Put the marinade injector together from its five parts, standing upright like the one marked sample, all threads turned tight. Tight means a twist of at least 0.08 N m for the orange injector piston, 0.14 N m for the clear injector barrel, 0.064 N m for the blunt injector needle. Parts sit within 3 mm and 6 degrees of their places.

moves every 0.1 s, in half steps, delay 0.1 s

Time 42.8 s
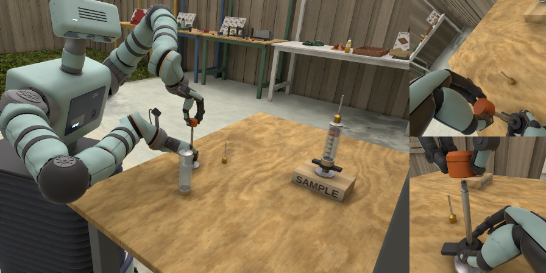C525 R498613462538569562585500448013t516522604i516556606m505538553e438586377 L499585463500600500431500428019t513476604i520444605m504445605e468518515

L497506503
L499506501499500499500
L500508503
L500506503
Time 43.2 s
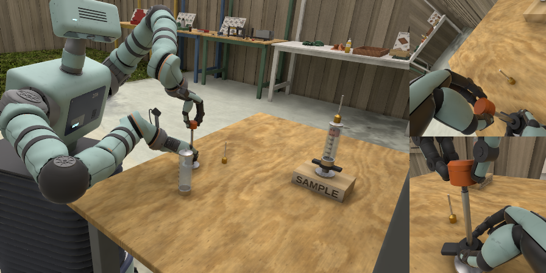C525 R498613462538569562585500448013t516522604i516556606m505538553e438586377 L498587463501600500431501428018t513476604i521445605m505446605e468518515

L499504501e499502493
L499502501
hold
hold
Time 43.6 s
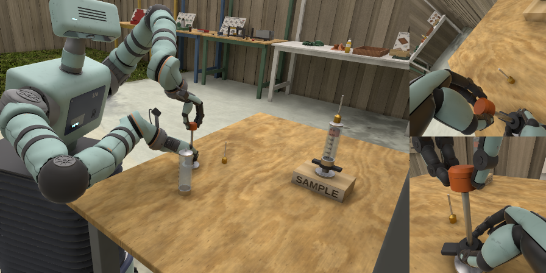C525 R498613462538569561585500448013t516522604i516556606m505538553e438586377 L498588463501600500431501428018t513476604i521445605m505446605e467518514

L501500501499518501500i497512496m501507497
L501500501499542501500t502484495i497511496m501506498
L500502503500574500500t502485496i498510497
L500502503500602500500
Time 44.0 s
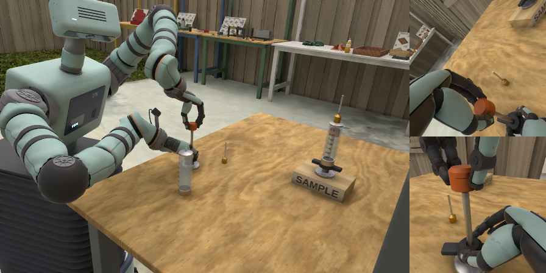C525 R498613462538569562585500448013t516522604i516557606m505538553e438586377 L498588463501600500417501445019t513477604i520445605m505446605e470518518

L499500501499616501500t502485496i499509497m500505498e580556609
L499500501499618501500t502486496
L500502503499618501500
L499502504499618501500i498509498
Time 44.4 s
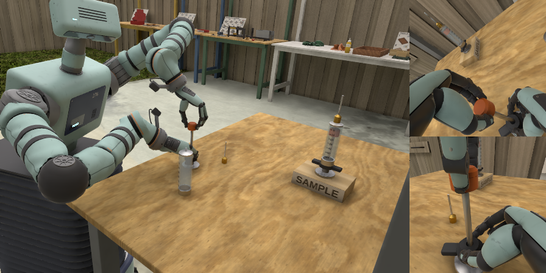C525 R498613462537569561585500448013t516522604i516556606m505538553e438586377 L498588463500600500404500527019t512477604i520445605m506445605e484528540

L499500504499618501500t503487497m500506499
L500500503499618501500
L500502503499618501500
L500502503499618501500
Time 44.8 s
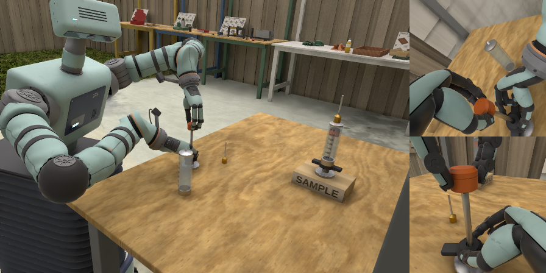C525 R498613462537569562585500448013t516522604i516556606m505538553e438586377 L498588463500600501461499592019t513477604i519444605m506445605e493547558

L501502501499618501500
L501502501499618501500
L500502503499618501500
L499502501500614500500t500491498i499507498m500504499
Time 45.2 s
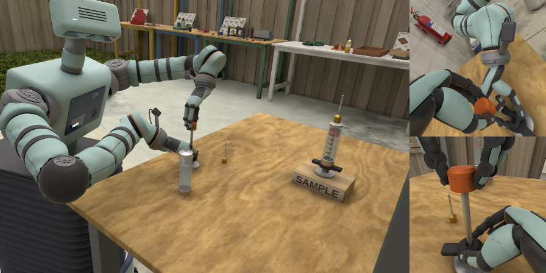C525 R498613462537569562585500448013t516521604i516556606m505538553e438586377 L499588463499600500547500588019t514476605i519444605m506445605e497561553

L499502501500590500500t500497499i500503499m500501499
L499502501501554501500t500501500i500499500m500499500e497524439
L500500503501510499500i500498500m500499500
L501500504501470499500t501501500i500498500m500498500e504522518
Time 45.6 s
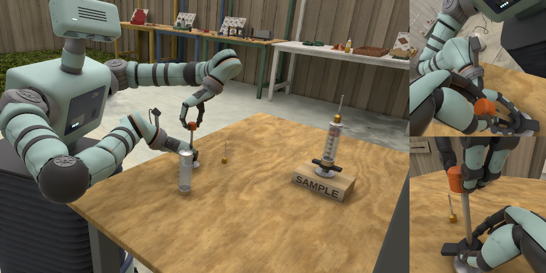C525 R498613462537569562585500448013t516521604i516556606m505538553e438586377 L498589463499600500586501551022t513478605i520443605m505445605e497566538

L500500506501428499500t501502500i500497500m500497500
L500500503500396500500t501506500i500495500m500494500
L499496501500384500500t500506500m500493500
L499496501499384501500t499504500m500495500
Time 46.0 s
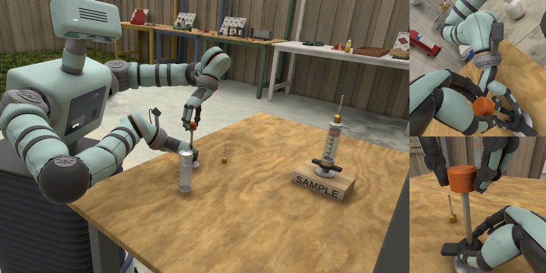C525 R498613462537569562585500448013t516521604i516556606m505538553e438586377 L499589463500600501542499591030t514482605i520439605m505440605e498568548

L499496501497384500500m500498500
L497496500499384499500
L497496500499382499500m500501500
L499496499499382499500
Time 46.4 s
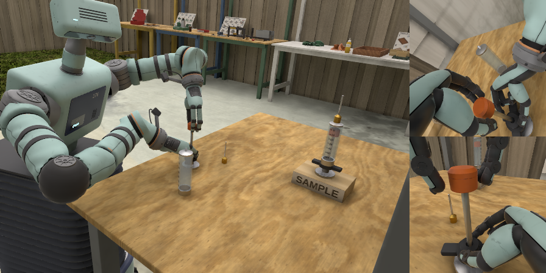C525 R498613462537569561585500448013t516521604i516556606m505538553e438586377 L498589463499600501456499590035t513484605i520437605m505436606e496556558

L500496500499382499500
L500496500500382500500
L500496500501382499500
L500496500503382497500t499497500i500503500m500503500
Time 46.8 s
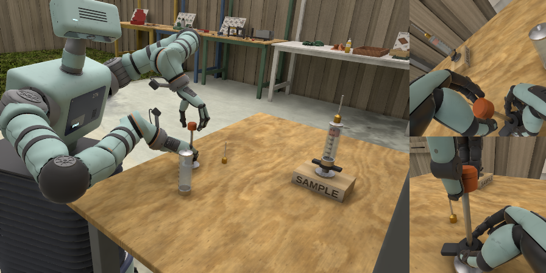C525 R498613462537569562585500448013t516521604i516556606m505538553e438586377 L498589463498600499403498522035t513484605i520437605m505437605e490537545

L500494500503382497500t499495500i500505500m500505500
L499494501503386497500t500495500i500505500m500505500
L499494501501412499500t500495500i500505500m500506500
L499494501501446499500t500495500i500505500m500506500e454482444
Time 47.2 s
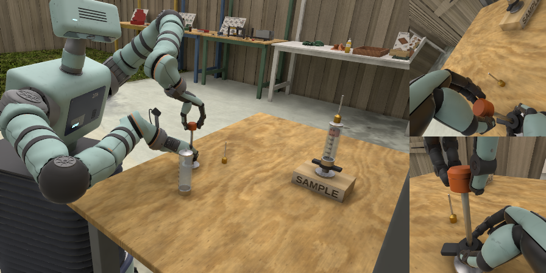C525 R498613462537569562585500448013t516521604i516556606m505538553e438586377 L498589463500600500419499441026t513480605i520442605m505442605e475522522

L500496503501490499500t500500499i500506500m500506500
L499496501500532500500t501500500i500506500m500500499
L500498503500572500500t501495499i500502499m500502499
L500498503500602500500t501488498i500504498m500504498
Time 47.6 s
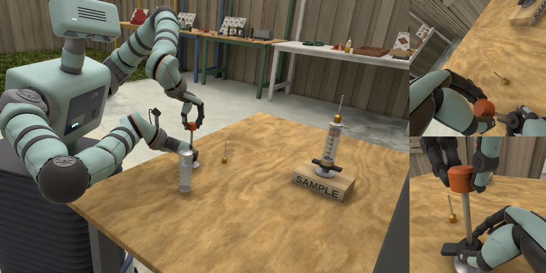C525 R498613462537569562585500448013t516521604i516556606m505538553e438586377 L498589463500600500417500445023t513480605i520445606m505445606e471519518

L499498501499616501500t501484496i499506498m500507498
L499498501499618501500i499507498
L500498503497616500500i499508498m499507497
L500498503499616501500m499508497
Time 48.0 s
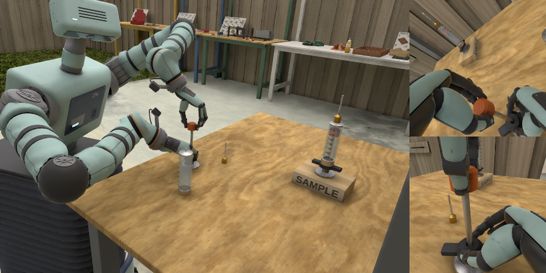C525 R498613462538569561585500448013t516521604i516556606m505538553e438586377 L498589463499600501404499528020t513477604i520445606m506445606e485528540

L501498501500616500500
L501498501499616501500
L500498503499618501500
L500498500499618501500
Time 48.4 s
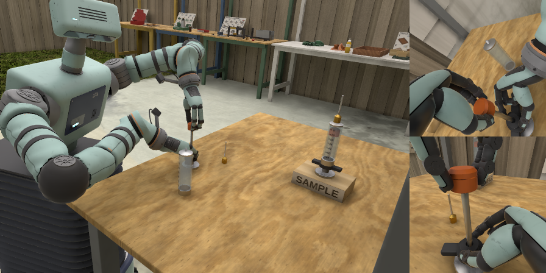C525 R498613462538569562585500448013t516521604i516556606m505538553e438586377 L498589463500600501462499592019t513477604i521445606m505446605e493548557

L500498500500616503500
L500498500500616503500
L497498500500618503500
L497498500500614503500t499490497i499506498m500505498
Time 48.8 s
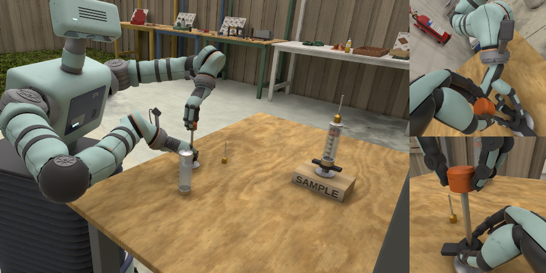C525 R498613462538569561585500448013t516521604i516556606m505538553e438586377 L499589463501600500547499588019t513477604i521445606m505446605e497562553

L497498500501588501500t500497499i500502499m500502499
L497496500501556501500t500501500i500499500m500499500e497510439
L499496501501528501500t500502500i500499500m500499500
L499498501t500502500i500498500m500499500
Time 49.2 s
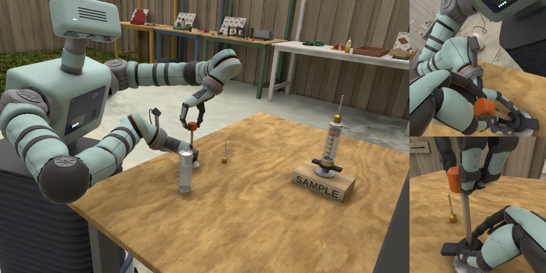C525 R498613462538569562585500448013t516521604i516556606m505538553e438586377 L499589463500600499588501548022t513478604i521443606m505444606e498565538

Lt500502500i500498500m500498500
Lt500505500i500494500m500494500
L499498501501498499500t500505500m500493500
L499498501500484500500i499496500
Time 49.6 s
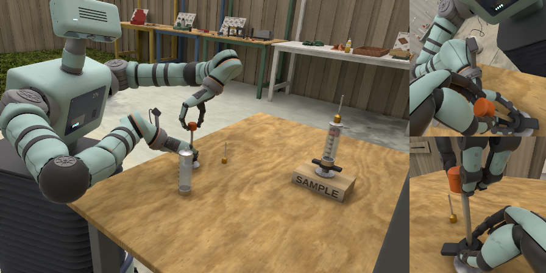C525 R498613462538569562585500448013t516521604i516556606m505538553e438586377 L499589463500600500588500547029t513482604i521439606m505440606e497566537

L499498501500466500500m500498500
L499498501500434500500
L499496501500402500500
L500496503500386500500
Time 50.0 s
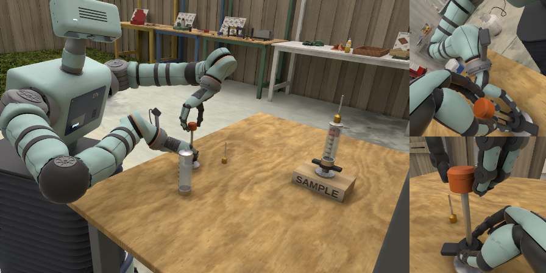C525 R498613462537569562585500448013t516521604i516556606m505538553e438586377 L499589463500600501564499577035t513484604i520437606m505437606e498566543

L499496501499382499500e492472566
L497496500497384500500
L497498500497384500500
L497498500497384500500
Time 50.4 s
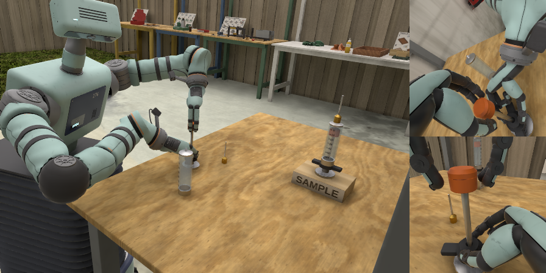C525 R498613462538569561585500448013t516521604i516556606m505538553e438586377 L499589463500600501481499598035t513484604i520437606m505437606e496559557

L499496499499382499500
L499496499500382500500
L499496499500382500500
L500496500501382499500
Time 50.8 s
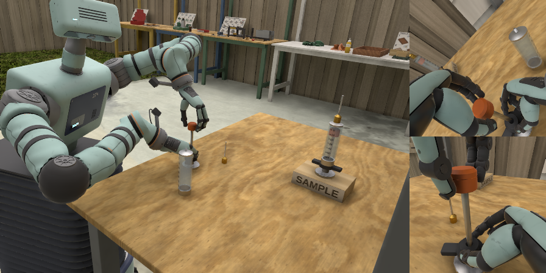C525 R498613462538569562585500448013t516521604i516556606m505538553e438586377 L498589463498600500412498547035t513484604i520437606m505437606e492542551

L500496500503382497500t500498500i500503499m500502499
L500494500503382497500t500495500i500506499m500506499
L499494501503382497500m500505500
L499494501503406497500t500496500i500504500m500504500
